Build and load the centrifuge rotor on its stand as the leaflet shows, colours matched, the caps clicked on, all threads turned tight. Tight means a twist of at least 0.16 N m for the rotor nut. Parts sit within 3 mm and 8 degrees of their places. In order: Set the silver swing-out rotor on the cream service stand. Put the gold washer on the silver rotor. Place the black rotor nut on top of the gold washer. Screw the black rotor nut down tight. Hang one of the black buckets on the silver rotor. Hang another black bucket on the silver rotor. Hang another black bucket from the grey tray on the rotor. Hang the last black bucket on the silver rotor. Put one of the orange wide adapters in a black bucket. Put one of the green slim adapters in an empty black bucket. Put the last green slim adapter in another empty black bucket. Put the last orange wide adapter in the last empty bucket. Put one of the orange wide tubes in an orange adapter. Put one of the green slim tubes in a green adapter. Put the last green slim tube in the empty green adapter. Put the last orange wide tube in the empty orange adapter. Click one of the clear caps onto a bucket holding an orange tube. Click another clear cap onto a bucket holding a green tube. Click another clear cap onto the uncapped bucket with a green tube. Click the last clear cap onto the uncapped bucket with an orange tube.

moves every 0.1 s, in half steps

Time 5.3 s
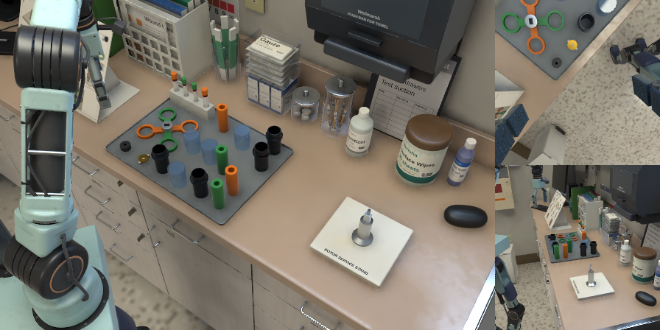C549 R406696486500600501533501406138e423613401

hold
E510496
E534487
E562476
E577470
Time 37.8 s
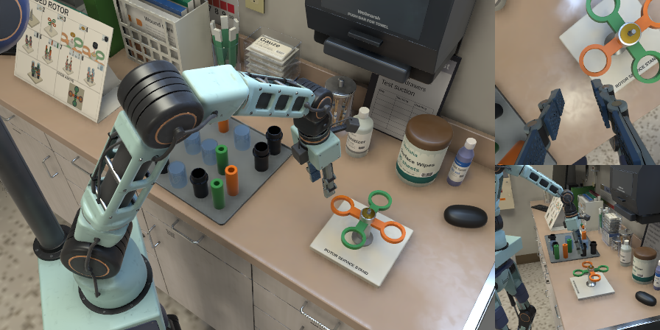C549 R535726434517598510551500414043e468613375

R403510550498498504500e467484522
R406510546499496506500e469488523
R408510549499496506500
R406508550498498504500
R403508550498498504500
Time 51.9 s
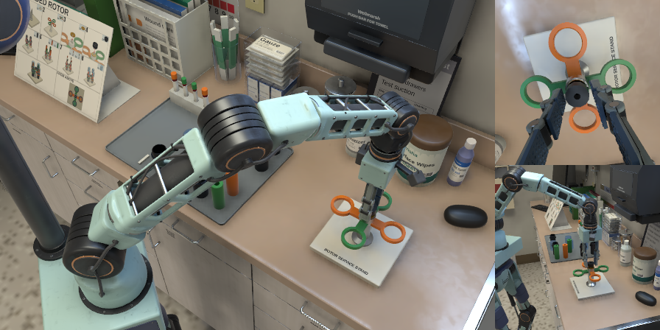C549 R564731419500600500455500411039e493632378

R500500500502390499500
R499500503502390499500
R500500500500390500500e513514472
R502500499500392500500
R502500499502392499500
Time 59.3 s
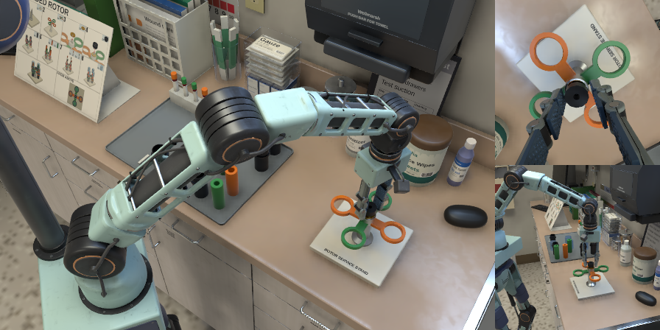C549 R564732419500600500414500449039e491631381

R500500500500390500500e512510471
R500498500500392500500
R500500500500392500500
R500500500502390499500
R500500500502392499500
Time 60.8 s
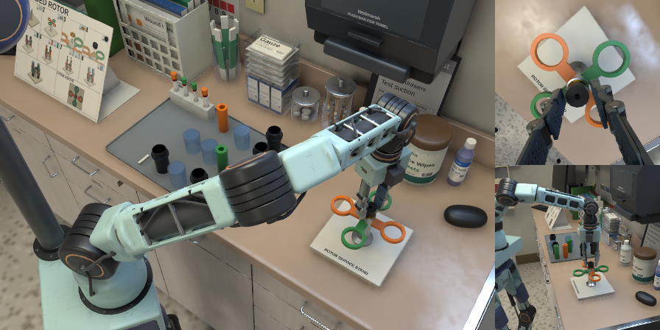C549 R564732419500600501581500559039e500643361

R500500500500392500500e514526481
R501500502500400500500
R500500500500442500500
hold
R498500501500498500500
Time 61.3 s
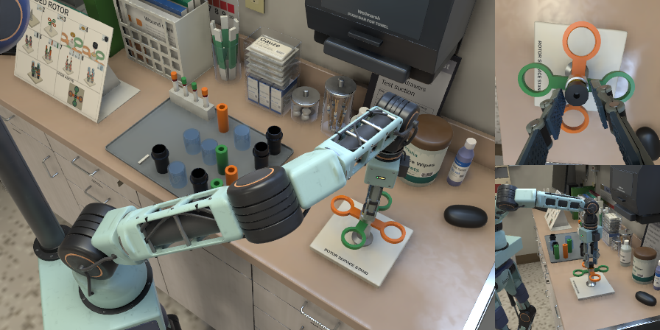C549 R564732419500600500527500596039e503648358

hold
hold
R500500500500500500484
hold
hold
hold
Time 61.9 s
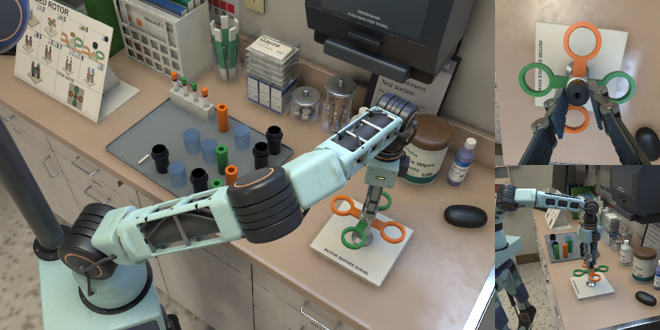C549 R564732419500600500526500596030e503648358

hold
hold
R501500502502512499500
R501502502500552500500
R501502502500590500500e492484513
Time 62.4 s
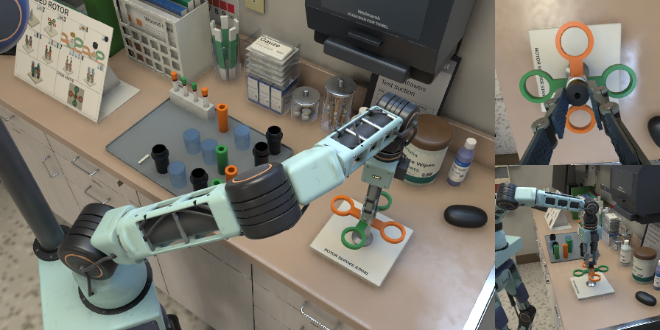C549 R564732419500600500551500586029e502646359

R501502502500606500500
R501502502500608500500
R501502502500610500500e489480519
R500502500498612501500
R500502500498612501500
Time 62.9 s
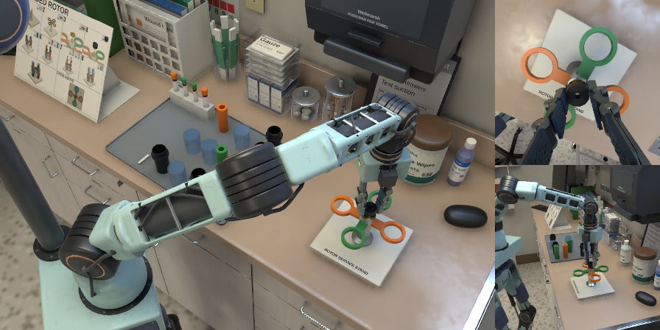C549 R564731419500600500599500511029e499641364

R500504500498610501500
R500504500500610500500e492484520
R500504500500610500500
R500504500498608501500
R500504500498610501500
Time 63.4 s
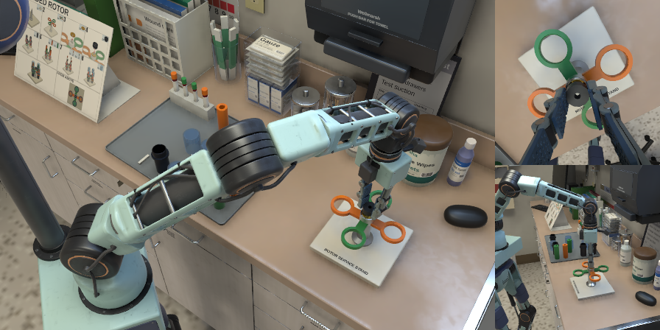C549 R564731419500600500551500414029e496636371

R500504500498610501500e490488521
R499504498498610501500
R499504498498608501500
R499506498498610501500
R499506498498608501500
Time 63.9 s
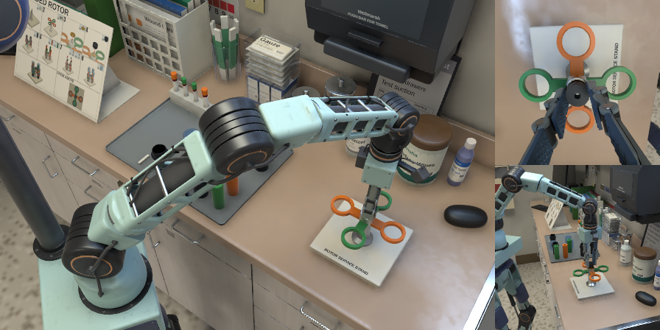C549 R564731419500600501451501413029e493632378

R499506498498610501500e491494523
R499506498498608501500
R499506498498610501500
R499506498498610501500
R499506498498610501500
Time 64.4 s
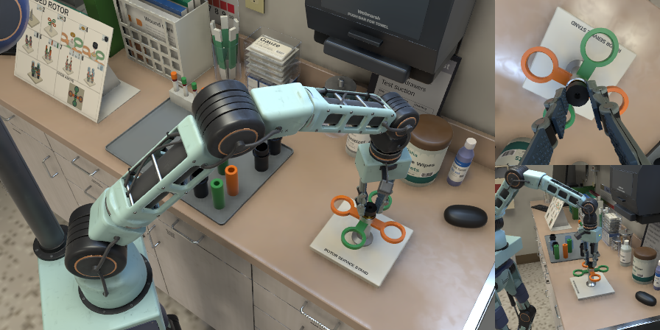C549 R565731419501600501400501497029e490630385

R499506498498612501500e494500523
R499506498497610502500
R498506497498608504500
R498506497498598501500
R498506497498560501500
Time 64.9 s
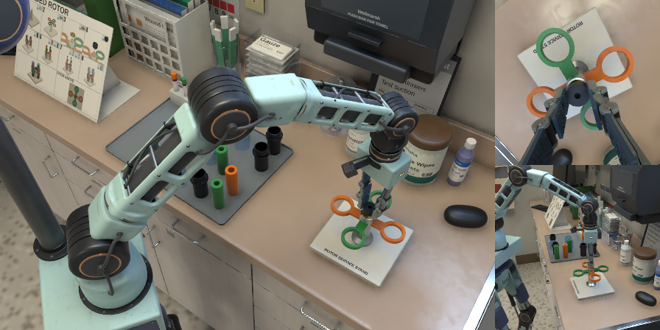C549 R565731419501600501440500580029e487630392

R498506497498520501500
hold
hold
R500500500500500500500
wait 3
R500500500500498500510
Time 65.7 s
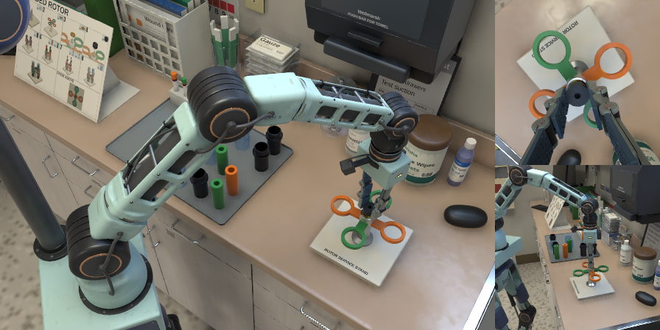C549 R565731419501600501444500583029e487630392

hold
R500500500500500500500
hold
R500500500500494500500
R499504498498456501500
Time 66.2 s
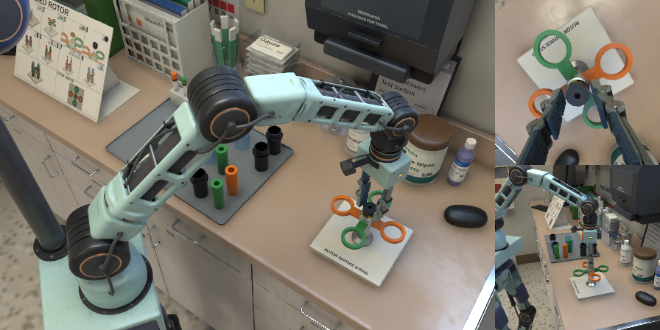C549 R565731419501600501439500579039e487629392

R499506498499414503500
R499504498501396502500
R499500498502392499500
R498500501502392499500
R500500500502390499500e511504469
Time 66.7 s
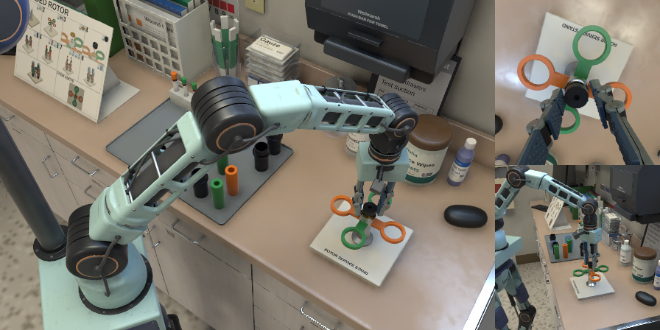C549 R564732419500600500400500503039e489630387

R502500499500390500500
R500500500500390500500
R499500503501390502500
R500500500501390502500
R502500499502390499500e512510468
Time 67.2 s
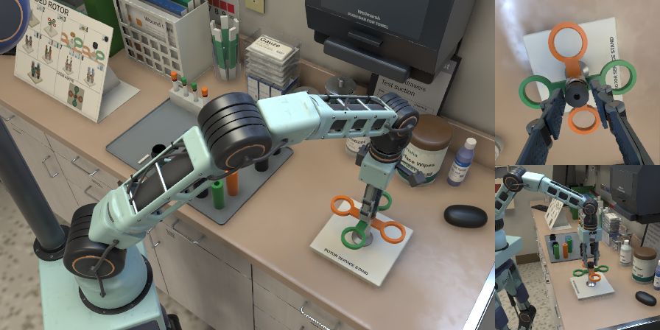C549 R564732419500600500456500410039e492632380

R500500500502390499500
R500500500500390500500
R501500502500390500500
R501498502503390501500
R500498500501390502500e513516470
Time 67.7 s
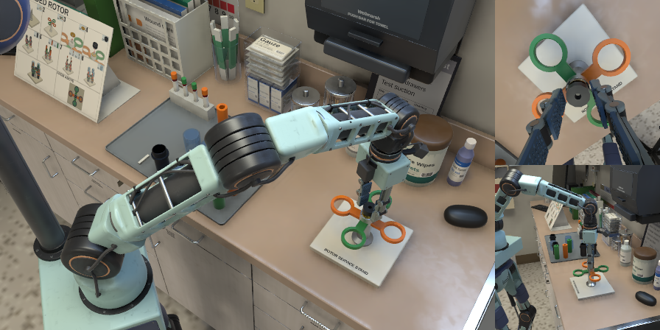C549 R564732419500600501547500412039e495635373

R500500500500390500500
R500502500502390499500
R500500500502392499500
R500498500500392500500e512520475
R501500502500390500500
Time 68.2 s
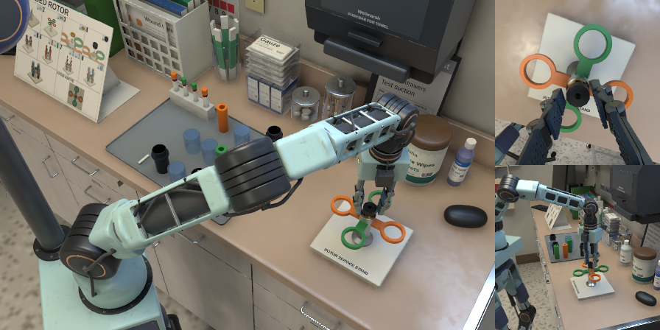C549 R564732419500600500600500506039e498640366

R502500499502390499500
R500500500502390499500
R498500501499390498500e512524478
R501500502499390498500
R502500499500396500500
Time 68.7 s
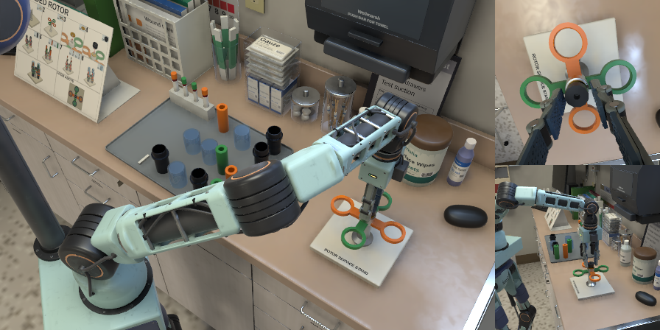C549 R564732419500600500554500584039e502646360

R500500500500434500500
R500500500500476500500
hold
hold
R500500500500502500484
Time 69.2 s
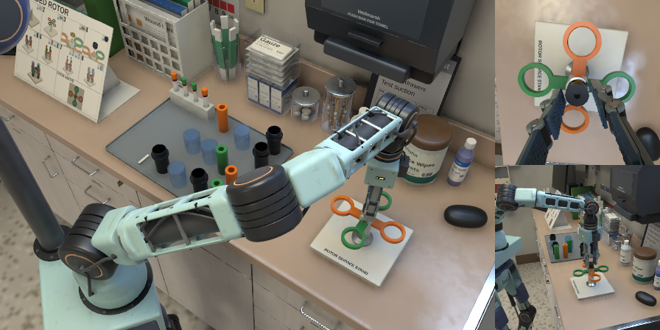C549 R564732419500600500526500597039e502647359

hold
hold
hold
hold
hold
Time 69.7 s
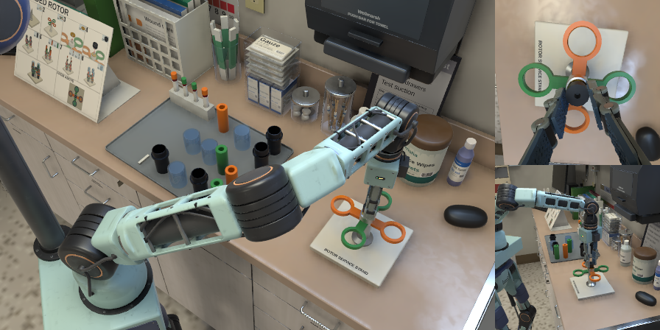C549 R564732419500600500527500596029e502647359

R500500500502504499500
R498502501500542500500
R498502501500584500500
R498502501500604500500e490482514
R498502501501610502500
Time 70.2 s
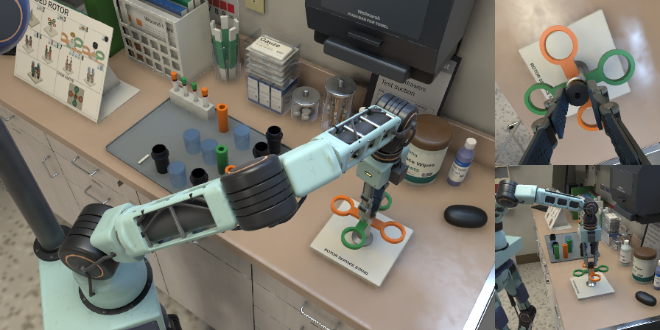C549 R564732419500600500571500570029e501644361

R498502501501610502500
R499502503498610501500
R499504503498610501500e492484524
R498504501498608501500
R498504501501608502500
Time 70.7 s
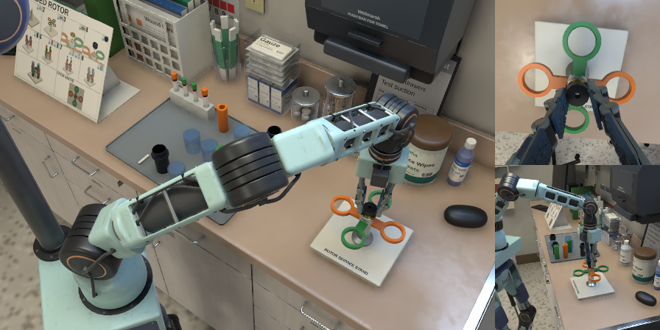C549 R564732419500600500593500463029e497638367

R500504500501608502500
R500504500498608501500
R500504500498610501500e494490523
R500504500498610501500
R500504500498610501500
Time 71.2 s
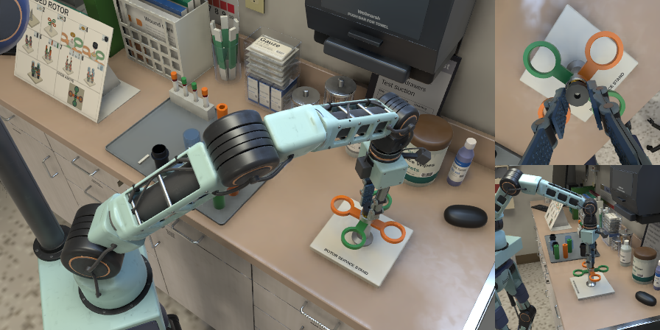C549 R564732419500600500516500401029e494634374

R500506500498610501500
R500506500498610501500
R499506498498610501500e491492523
R499506498498610501500
R499506498498610501500
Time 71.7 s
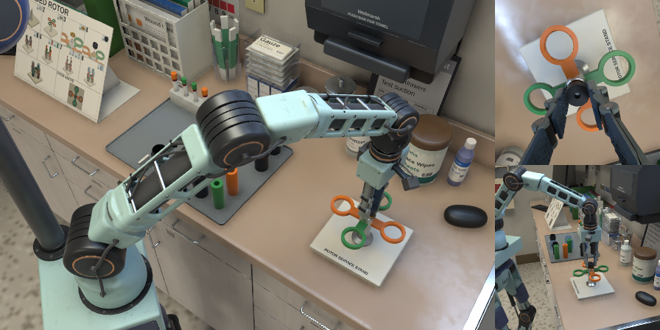C549 R564732419500600501423501436029e491631381

R499506498498610501500
R499506498498610501500e493498522
R499506498498610501500
R498506497497608502500
R498506497497608502500
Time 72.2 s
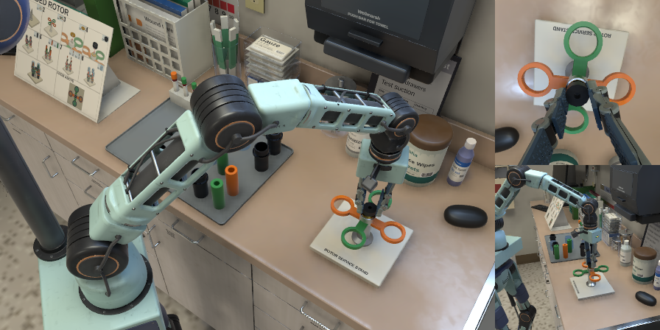C549 R565731419501600501406500534029e489630388

R498508497498610501500
R498508497498604501500
R498506497499570503500e501502512
R498506497499526503500
hold
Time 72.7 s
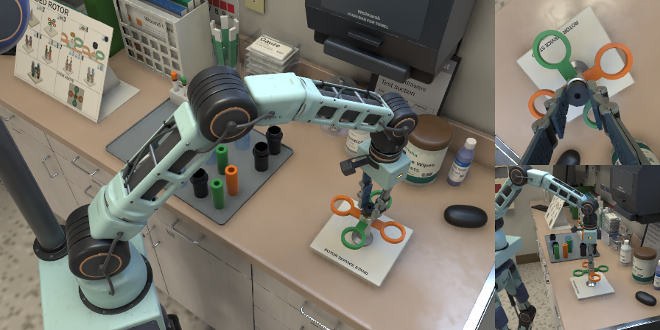C549 R565731419501600501444500583029e487630392

hold
R500500500500500500500
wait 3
R500500500500498500510
hold
R500500500500500500500
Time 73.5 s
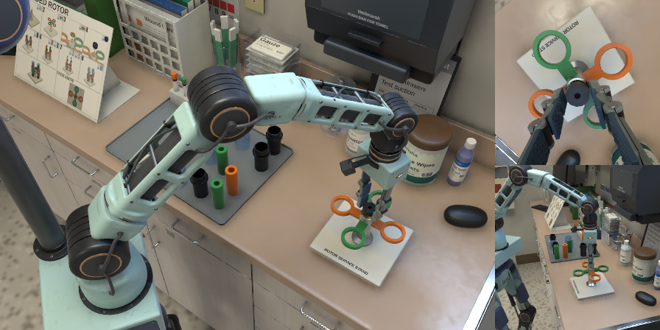C549 R565731419501600501443500582039e487630392

hold
R500502500500486500500
R499504498499444503500
R498506497499406503500
R499504498500394500500
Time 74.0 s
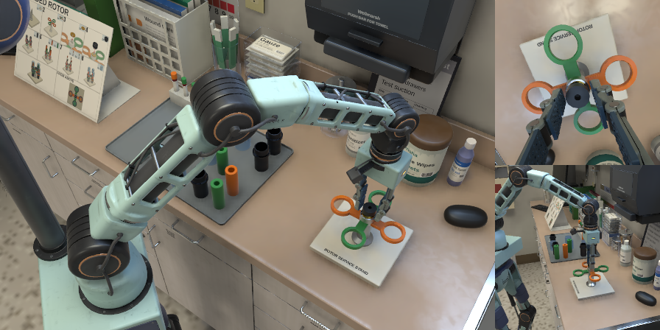C549 R564732419500600500417500555039e488630390

R498500501502390499500
R498498501502388499500
R502500499503390501500e512506468
R502500499501390502500
R500500500500390500500
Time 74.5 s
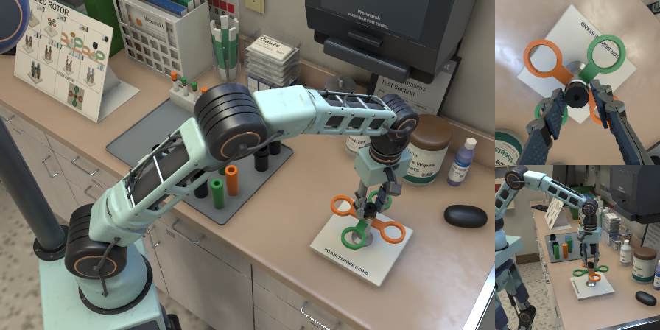C549 R564732419500600500410500457039e491631383

R499500503502390499500
R500500500502390499500e512508468
R502500499500390500500
R500500500500392500500
R499500503501388502500
